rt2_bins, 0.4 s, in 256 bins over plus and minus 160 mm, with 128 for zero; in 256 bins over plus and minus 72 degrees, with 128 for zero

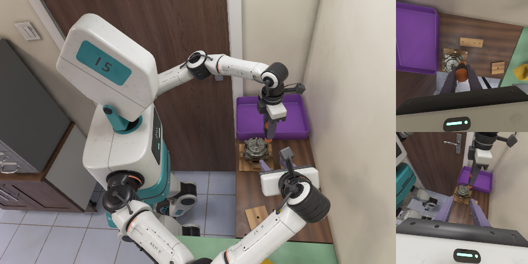R 505 -183 323, -1 77 -64, 100 0 0, 50. L 550 7 236, 0 0 -100, 10 -99 0, 29. Base. Camera 347 -581 970, -6 66 -75, 99 -8 -15

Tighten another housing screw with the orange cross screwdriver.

0 128 128 128 128 128 128 156 128 128 120 128 128 145 255 128 128 128
